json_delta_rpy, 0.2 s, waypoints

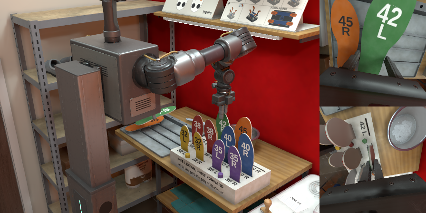R 559 -130 996, 0 0 -100, 100 -7 0, 9. L 514 380 852, 18 -12 -98, -17 -98 9, 71. Base. Camera -682 -1155 1722, 59 71 -39, 76 -65 -4

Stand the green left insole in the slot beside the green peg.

{"right": {"position": {"x": 0.2, "y": 0.1, "z": 4.8}, "rotation": {"roll": 0.0, "pitch": -0.1, "yaw": 0.0}, "grip": 0.24}, "left": {"position": {"x": -2.6, "y": -44.9, "z": 20.4}, "rotation": {"roll": -3.6, "pitch": -5.9, "yaw": -4.3}, "grip": 0.58}}
